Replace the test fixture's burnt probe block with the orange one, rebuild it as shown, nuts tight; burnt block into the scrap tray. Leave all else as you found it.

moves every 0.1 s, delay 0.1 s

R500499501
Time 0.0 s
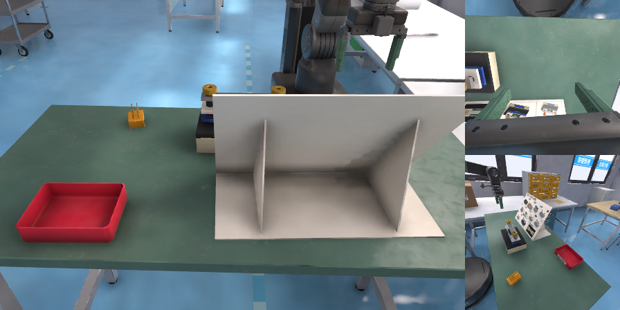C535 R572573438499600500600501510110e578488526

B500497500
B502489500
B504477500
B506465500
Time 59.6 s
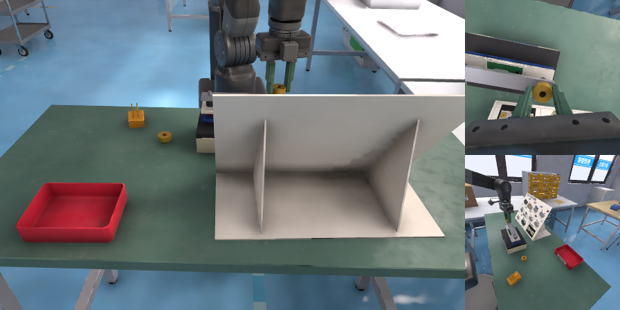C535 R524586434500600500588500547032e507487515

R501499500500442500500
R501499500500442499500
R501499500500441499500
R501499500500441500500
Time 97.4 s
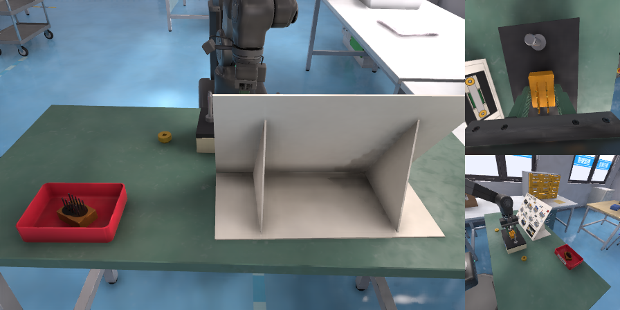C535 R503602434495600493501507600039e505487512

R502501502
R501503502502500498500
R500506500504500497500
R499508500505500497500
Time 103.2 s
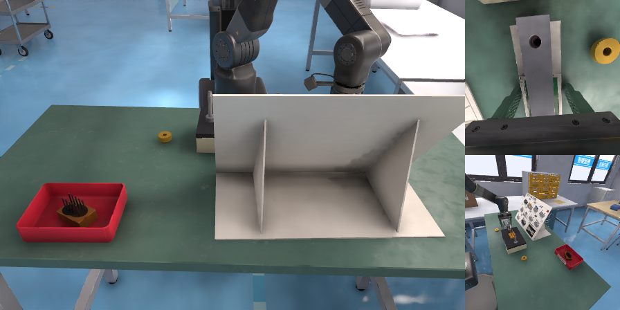C535 R564620433500600500501500600068e533498494

hold
hold
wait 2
R499495500
R499489500
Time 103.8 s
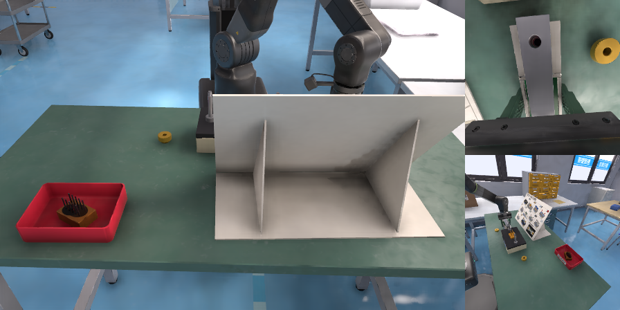C535 R564619433499600500501500600056e533498494

R498479501
R496470501
R493460501
R490456501
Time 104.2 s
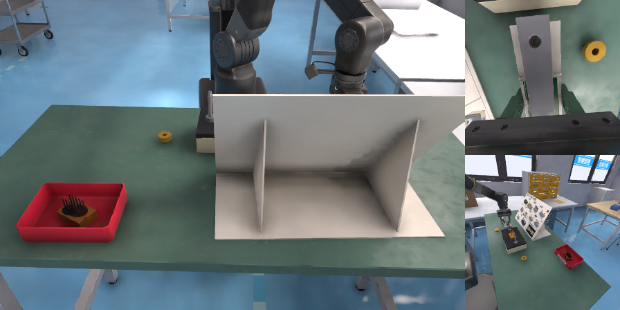C535 R562608433500600500501500600056e528494499

R488455501
R487456501
R485458501
R481460501
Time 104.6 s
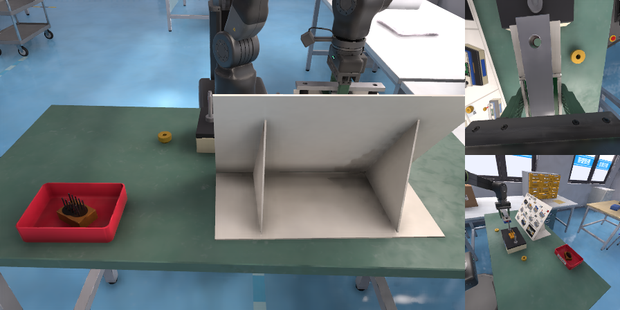C535 R557590433500600500501500600056e520490507

R475466501
R468472501
R462482501
R458490501500501500500
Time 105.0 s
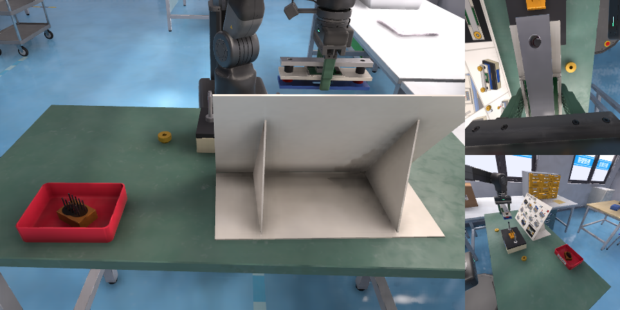C535 R544579433500600500501500600056e512487514

R456495501
R456497501
R456498501
R456500501
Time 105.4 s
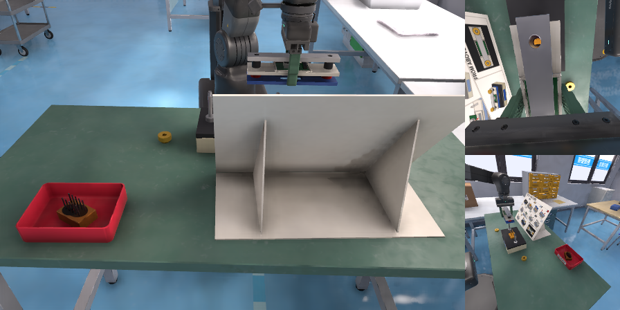C535 R525578434500600500502500600056e506486518

R456502501499500500500
R458505501
R464507501
R472510501
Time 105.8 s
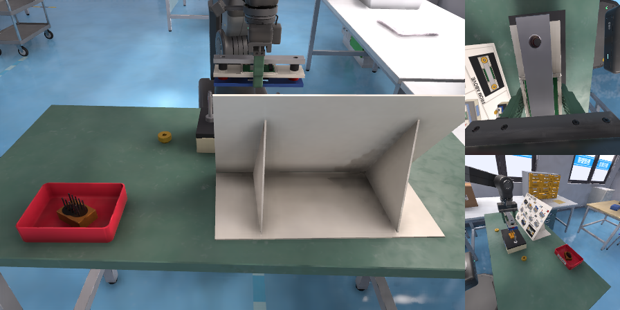C535 R507581434501600500502500600056e503486520

R483510500
R493508500
R498504500
R500500501
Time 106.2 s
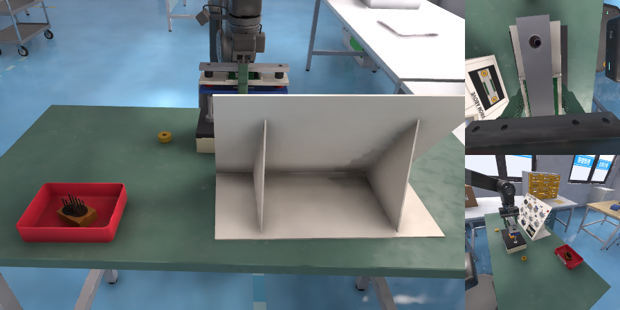C535 R503585434500600500502500600056e503486518

hold
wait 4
R501498500
hold
hold
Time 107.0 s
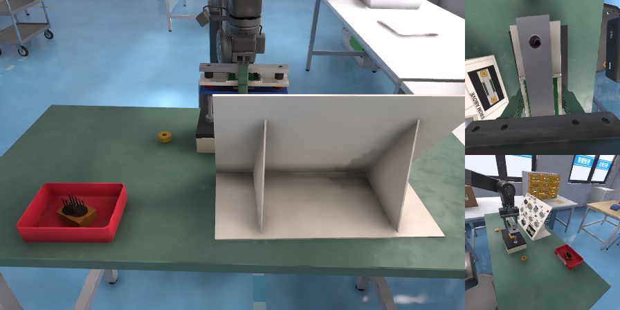C535 R503585434500600500502500600056e503486518

hold
R500500501
R499502501
R499504501
R500503501
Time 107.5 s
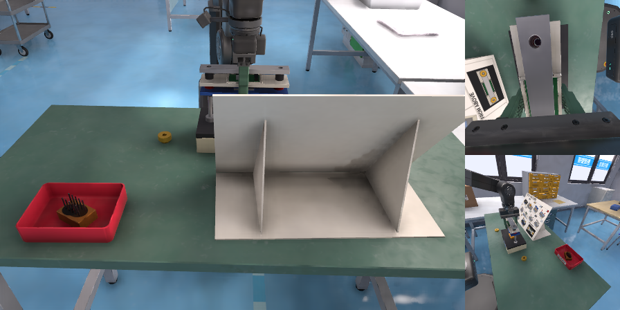C535 R503586434500600500502500600056e503486517

R500503500503500500500
R499504499505500500500
R499503499504500500500
R499502500
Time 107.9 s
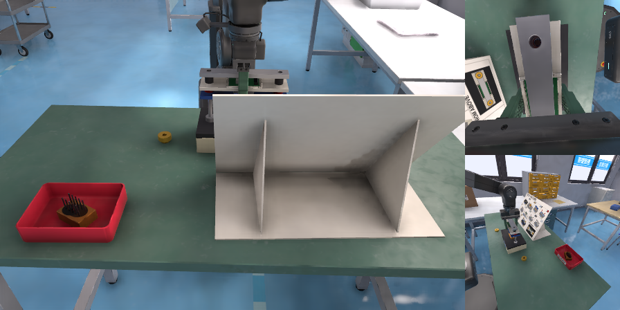C535 R503588434501600505501495600056e503487513

R500502500
R501502500
R502500500
hold
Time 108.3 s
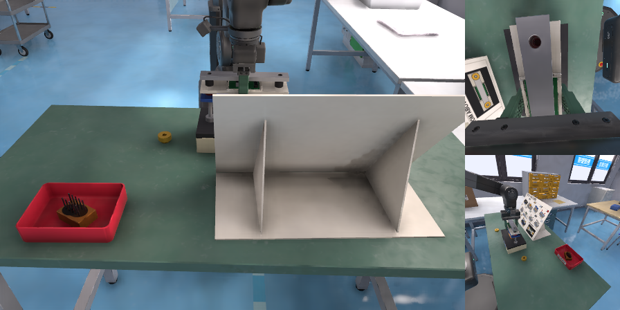C535 R503590434500600505501495600056e504487512

hold
R501500500498501500500
R500502500496501500500
R499502500
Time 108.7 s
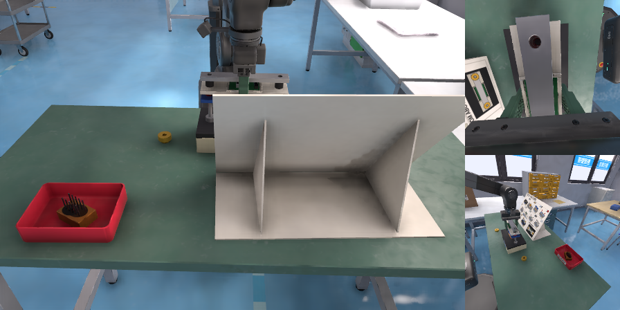C535 R503591434500600504502496600056e504487513

R498502500
R499503501
R499504501
R499504501
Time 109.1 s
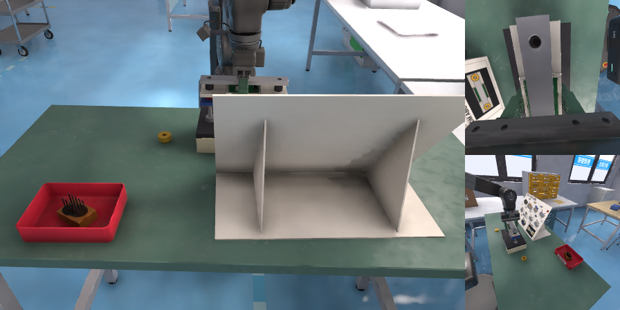C535 R503593434500600502502498600056e504487513

R500504501
R501503501
R502502501
hold
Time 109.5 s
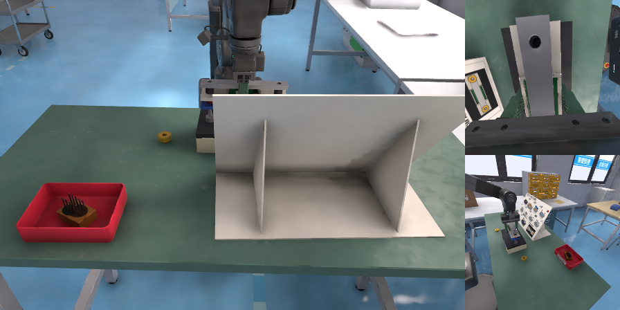C535 R503595434500600502502498600056e504487512

hold
R499499501
R498498501
R498498501
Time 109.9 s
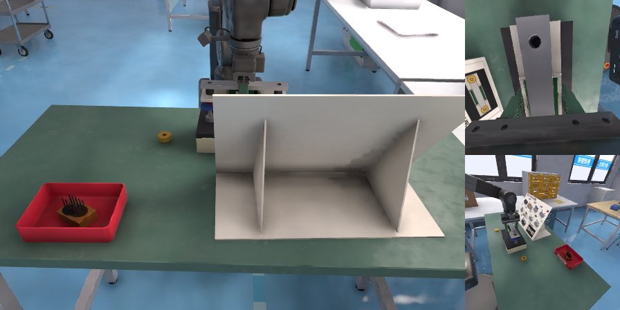C535 R503595434500600502502498600056e504487512

hold
hold
R500501501500500499500
R501503501
R501506501499501499500
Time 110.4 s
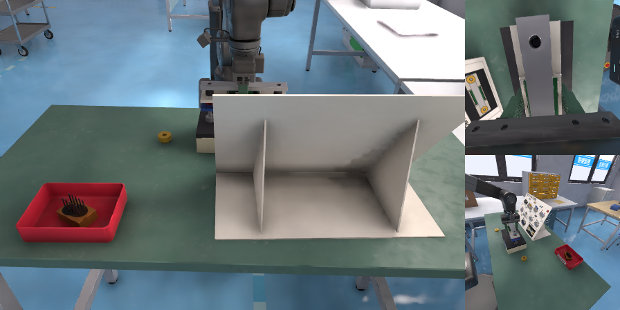C535 R503596434501600502501498600056e504487511

R501508501
R501509501
R500510501
R500508501500501500500
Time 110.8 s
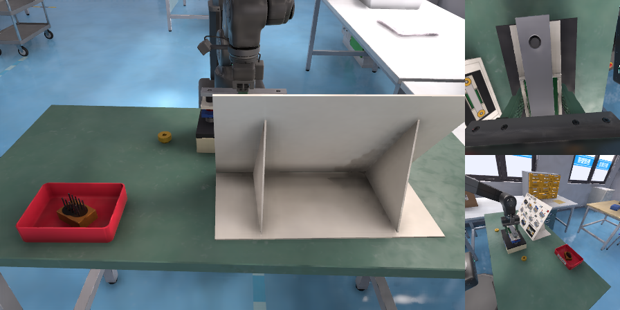C535 R503601434501600501502499600056e504488509

R500505500499500501500
hold
hold
hold
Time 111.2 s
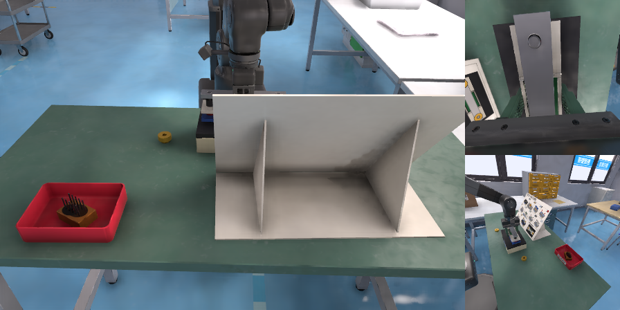C535 R503603434500600500501500600056e505488508

R500500501500501500514
hold
hold
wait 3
R500494500
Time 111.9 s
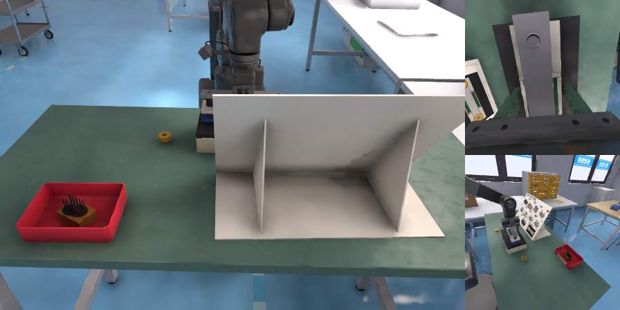C535 R503603434500600500502500600070e505488508

R500487500
R500477501
R500471501
R500475501
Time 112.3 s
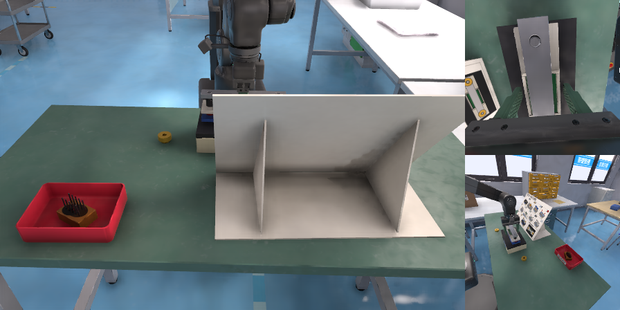C535 R503596434500600500502500600070e504487513

R500483501
R500492501
R500497500
hold
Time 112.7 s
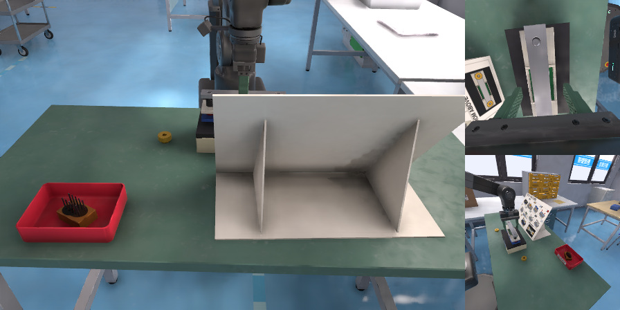C535 R503590434500600500502500600070e503487515

R500500500500500500460
R500500501500500500460
R500499501500500500460
R500499501500500500460
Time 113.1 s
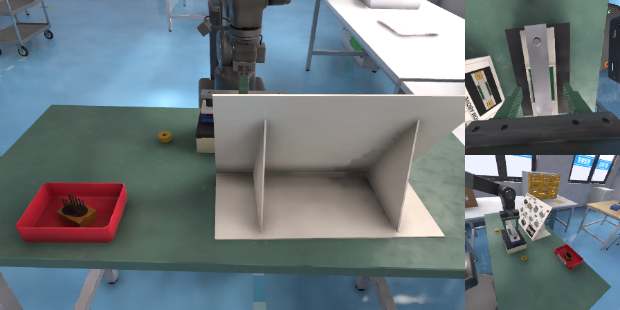C535 R503590434500600500502500600046e503487515

R500500500500500500470
hold
hold
hold
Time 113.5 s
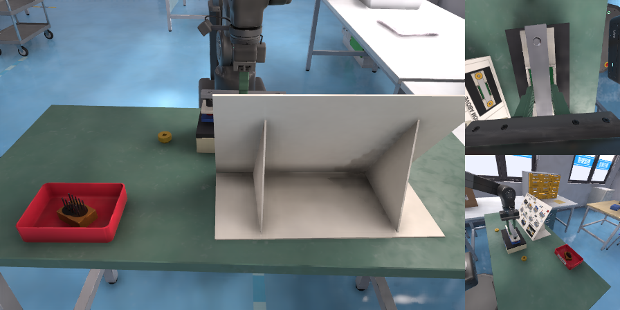C535 R503590434499600501502499600027e503487515

R499500500
R499500499
R499501500
R500501500
R501502501499500499500
hold
R501502502
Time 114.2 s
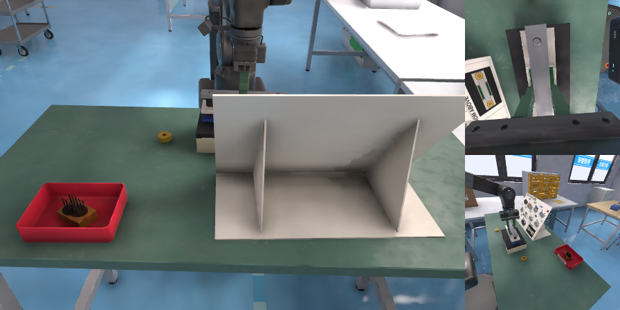C535 R503590434499600499502501600027e503486515

hold
hold
R501500500
R501500499
R500500500
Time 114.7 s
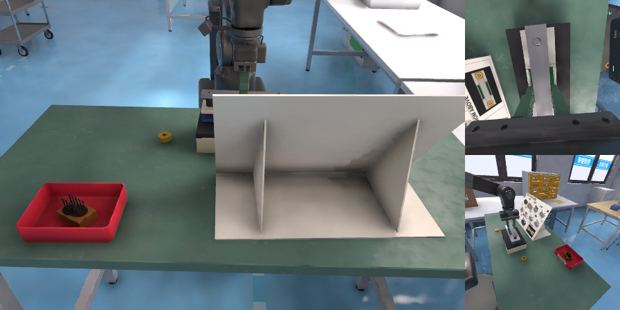C535 R504590434500600500502500600027e503487515

R499500501
hold
R498500502
hold
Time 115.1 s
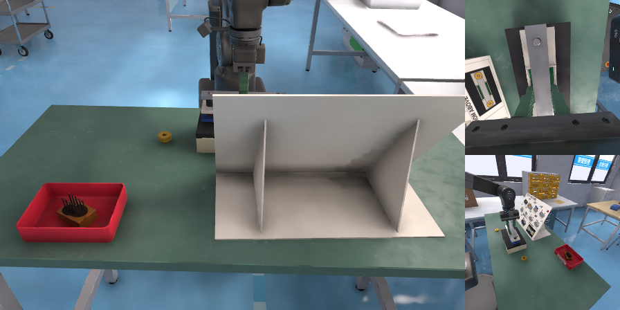C535 R503590434500600499502501600027e503487515

hold
R499501501
R500503500501500500523
hold
hold
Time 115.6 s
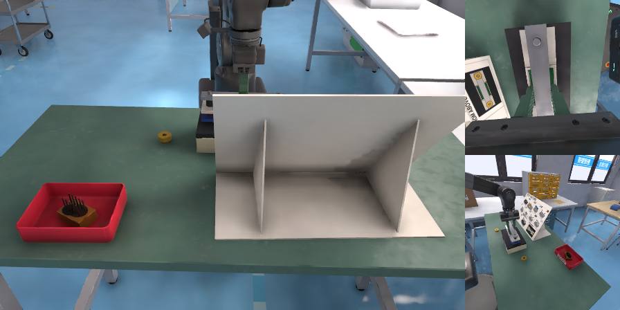C535 R503591434500600500502500600027e503487514

R500500501
hold
hold
hold
R503494503
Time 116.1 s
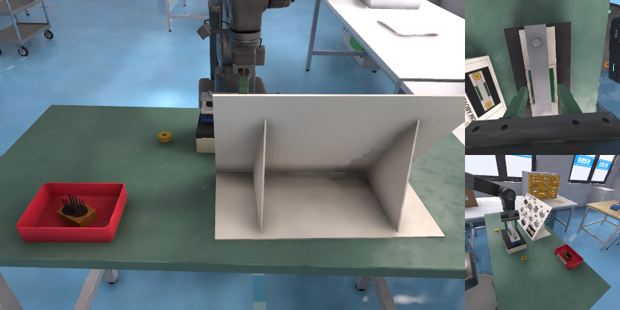C535 R503591434500600500502500600050e503487514

R508488506500499500500
R517479513499497500500
R527473519499496500500
R536480528500495500500
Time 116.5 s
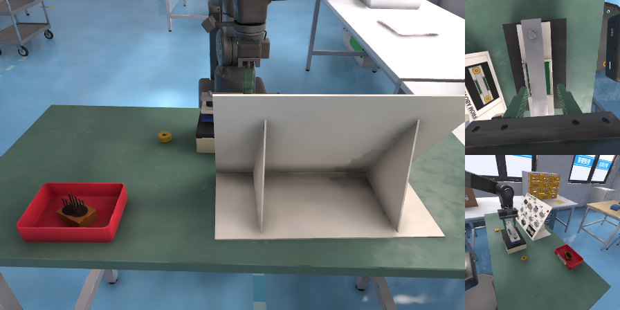C535 R509585438500600499499501600050e503485523

R543494533501494500500
R545512532501494500500
R544526527500495500500
R543537519500495499500
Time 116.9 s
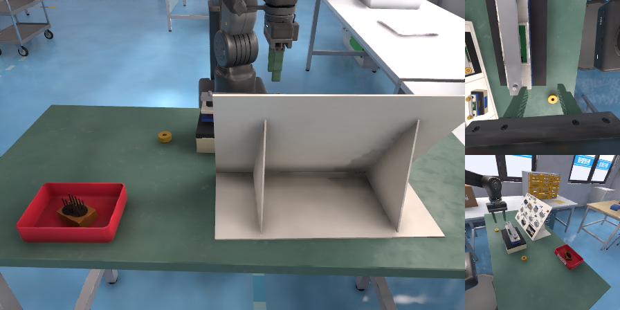C535 R527585450499600499491501600050e502485529

R541542512501495499500
R537542507501495499500
R532538505500496499500
R523527504500497499500
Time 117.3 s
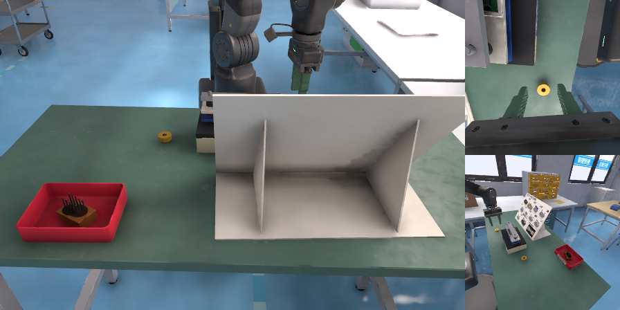C535 R544602455500600500483500599050e512487519

R514517502
R506508501
R501503501500500500500
hold
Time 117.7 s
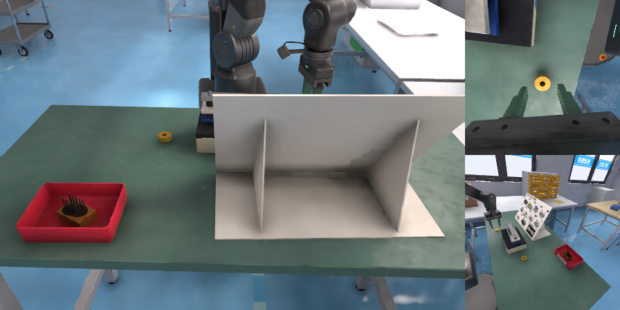C535 R549608456500600500482500598050e516488516

hold
R500505500
R500510500
R500516500
